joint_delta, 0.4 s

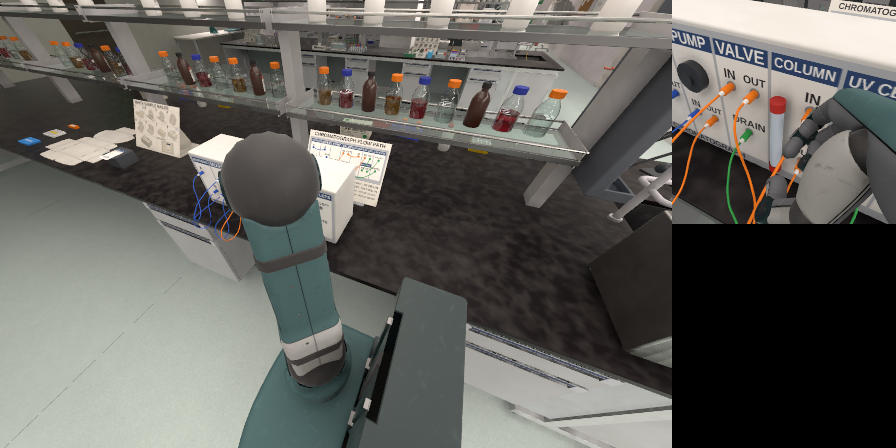R joints 45 7 133 -10 52, 447 -332 1020, 60 7 -80, 11 -99 -1, 12, tips 17 28 106, 17 66 108, 6 44 74. Torso joints 606. Base. Head -66 46. Camera -29 99 1559, 29 -64 -72, -91 -41 0

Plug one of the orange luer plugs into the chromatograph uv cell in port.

R501499501500499501t500500500i500500500m500500500 B480500497 E501500
